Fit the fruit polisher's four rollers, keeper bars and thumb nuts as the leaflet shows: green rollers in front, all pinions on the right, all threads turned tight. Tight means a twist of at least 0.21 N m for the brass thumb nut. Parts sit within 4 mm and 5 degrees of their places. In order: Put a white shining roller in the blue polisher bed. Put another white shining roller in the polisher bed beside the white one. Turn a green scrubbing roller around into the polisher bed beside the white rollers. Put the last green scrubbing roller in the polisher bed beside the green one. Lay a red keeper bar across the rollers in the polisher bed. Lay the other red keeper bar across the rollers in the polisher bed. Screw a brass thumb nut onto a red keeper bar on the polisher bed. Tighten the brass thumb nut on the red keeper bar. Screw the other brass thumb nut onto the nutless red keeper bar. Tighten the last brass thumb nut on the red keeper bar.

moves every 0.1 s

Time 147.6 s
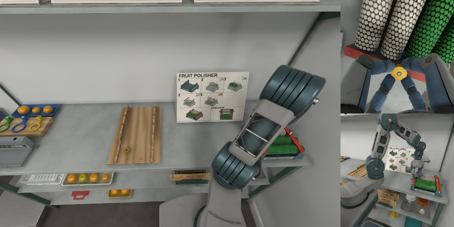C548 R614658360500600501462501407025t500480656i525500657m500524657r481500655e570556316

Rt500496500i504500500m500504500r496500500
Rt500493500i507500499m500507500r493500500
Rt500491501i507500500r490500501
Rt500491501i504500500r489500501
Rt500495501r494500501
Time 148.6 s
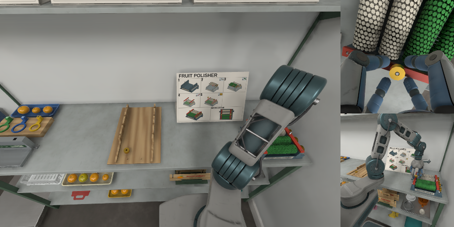C548 R614658359500600501461500408044t500468657i532500657m500531657r469500657e570556316

R499492500
R498483500500499500500
R496477500500497500500
R488475499500491500500
R476477499499483500500
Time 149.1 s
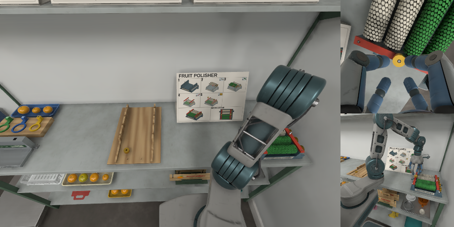C548 R610648359500600501470501405045t500468657i532500657m500531657r469500657e565554312

R461483498499473500500
R450490498499464500500
R443495497500459500500
R440498497500457500500
R439500497499456500500e477498477
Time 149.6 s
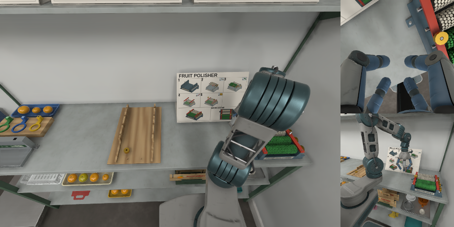C548 R582644358501600501539501408045t500468657i532500657m500531657r469500657e549551302

R439500497499455501500
R439500497499455501500
R438500497499456501500
R438500497499456500500
R439500497500456500500
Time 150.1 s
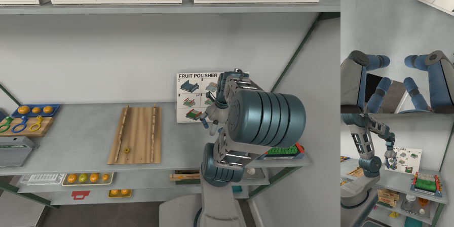C548 R550645356501600500594499467045t500468657i532500657m500531657r469500657e540552291

R439500497500455501500
R439500497499455501500
R439500497499456501500
R438500497500456501500
R438500496500456501500e495499512
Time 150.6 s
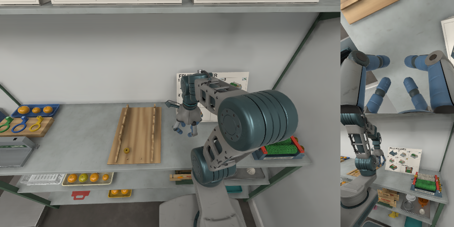C548 R517645355501600500588499548045t500468657i532500657m500531657r469500657e537552290

R439500496500456500500
R439500496500456500500
R438500496500456501500
R439501496500456501500
R440502497500456501500
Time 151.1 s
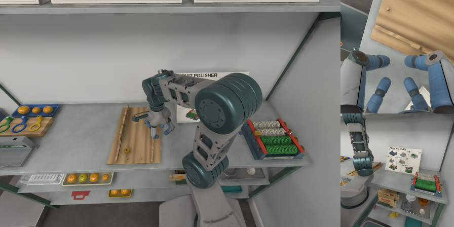C548 R484645353501600500525499597045t500468657i532500657m500531657r469500657e527551300

R439506496500455501500
R439511496500455500500
R440517496500456500500
R441521496500458501500
R450522497500464501500
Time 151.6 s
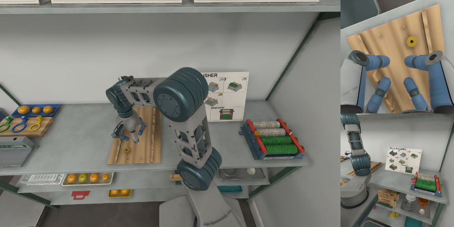C548 R452653351501600500447501585045t500468657i532500657m500531657r469500657e506555311

R461521497500471501500
R475516499501482501500
R487510500501491501500
R495504500500496501500
hold
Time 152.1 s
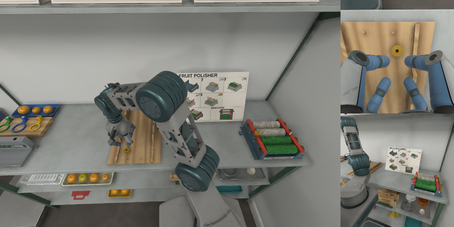C548 R442659350500600500428500569045t500468657i532500657m500531657r469500657e495559315

hold
R501500500
hold
hold
R501504498r499500500
R501508495
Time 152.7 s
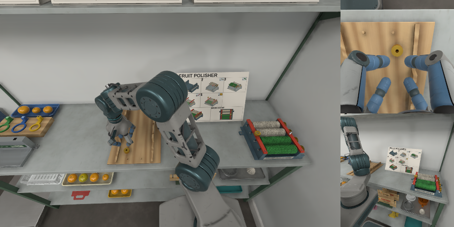C548 R443660350500600500428500569045t500468657i532500657m500531657r469500657e495559315

R501515491
R500520489
R500523489
R501523492
R501519496
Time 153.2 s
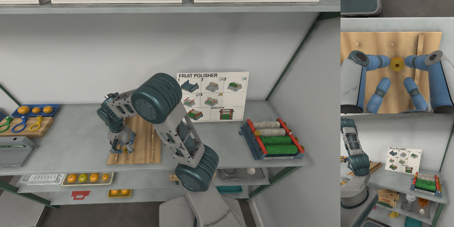C548 R443670345500600500428500569045t500468657i532500657m500531657r468500657e492561315

R501516499
R500510500
R500506500
hold
hold
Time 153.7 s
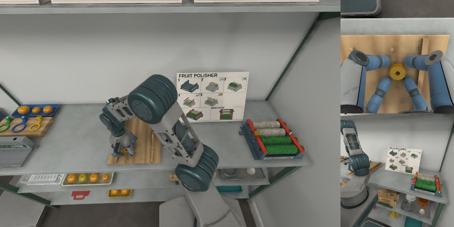C548 R443675345500600500428500569045t500468657i532500657m500531657r468500657e489562317

hold
R500500500t500511500i489500500m500489500r511500500
hold
Rt500511500i489500500m500489500r511500500
Rt500505497i491500496m500491496r509500496
Rt500512493i481500489m500480489r518500490
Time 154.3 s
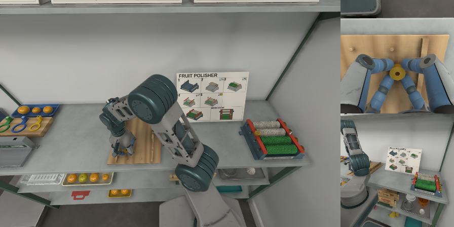C548 R443675345500600500428500569026t500478657i523500657m500522657r478500657e489562316

Rt500513492i478500487m500478487r520500488
Rt500512494i481500490m500481490r517500491
Rt500514493i478500488m500478487r520500489
Ri477500487m500476486r522500488
Rt500515493i476500487
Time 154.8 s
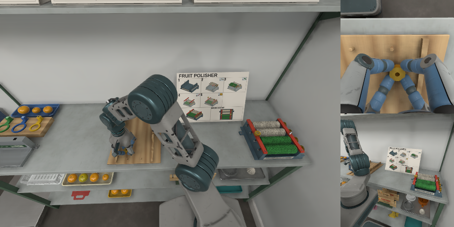C548 R443675345500600500428500569023t500479656i521500656m500521656r479500656e489562317

Rr522500487
R500498500
R500496500
R500489500
R501480500
R505472501
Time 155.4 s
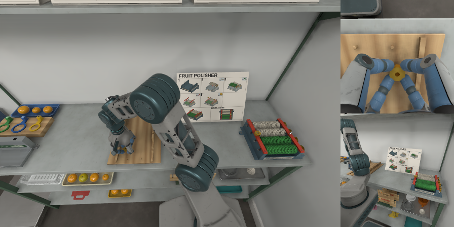C548 R443670345500600500428500569023t500479656i521500656m500521656r479500656e492561315

R511465502
R523463503500499500500t500517491i473500484m500472483r526500485
R536464504500498500500t500519489i469500480m500469480r529500482
R548468506500497499500t500522488i466500478m500466477r532500479
R557472508500497499500t500521488
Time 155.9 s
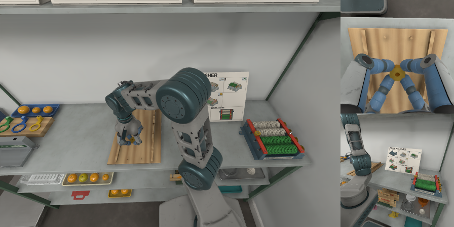C548 R457652347500600501426499567023t500479655i521500656m500521656r479500656e510553309

R562478509500497499500
R566484509499496499500
R567490509499496499500
R568496509499497499500
R568499508500497499500
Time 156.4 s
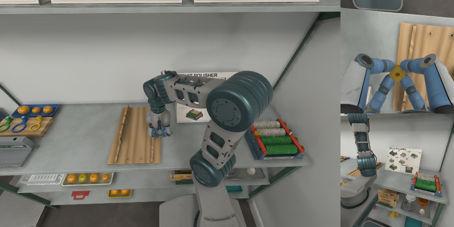C548 R491644351500600500422499563022t500479655i521500656m500521656r480500656e535551301

R568500508500496499500
R568499508500496499500
R569500508500497499500
R568500508500497499500
R568500507500496499500
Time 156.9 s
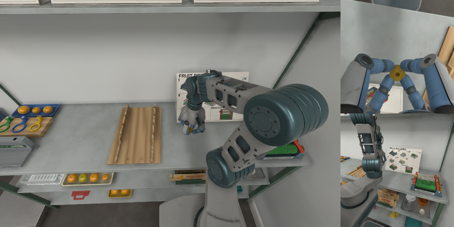C548 R528644355500600501418499557022t500479655i521500656m500521656r480500656e552551293

R568499507500496499500
R568499507500497499500
R568500506500497499500
R568500505500496499500
R568500505500496500500
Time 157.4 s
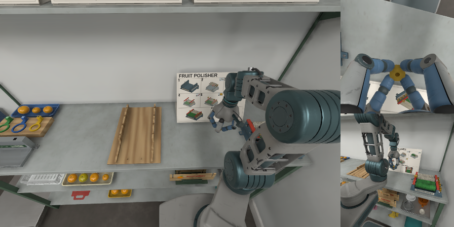C548 R564644358500600500414500551022t500479655i521500656m500521656r480500656e561551292

R568500505500497500500
R568500505500497499500
R567499505501496499500
R567499504501496499500
R568500504500497499500
